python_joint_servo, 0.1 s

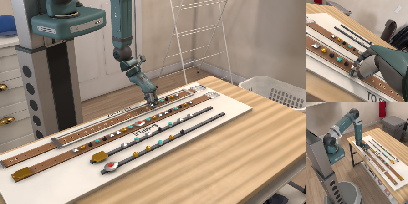R joints 4 58 123 -41 20, 524 -5 757, 8 20 -98, 94 -34 1, 13, tips 15 27 125, 15 67 126, 7 43 74. Torso joints 682. Base. Camera 1165 -978 1382, -48 74 -47, 84 55 0
arm.servo_j([0.066, 1.019, 2.152, -0.717, 0.348])
arm.gripper.move(0.013)
arm.move_thumb(0.015, 0.027, 0.125)
arm.move_index(0.015, 0.067, 0.126)
arm.move_middle(0.007, 0.043, 0.074)
torso.move(0.682)
base.move(0.000, 0.000, 0.000)

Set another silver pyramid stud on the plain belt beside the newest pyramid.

arm.servo_j([0.063, 0.982, 2.165, -0.694, 0.350])
arm.move_index(0.015, 0.066, 0.126)
arm.move_middle(0.007, 0.044, 0.074)
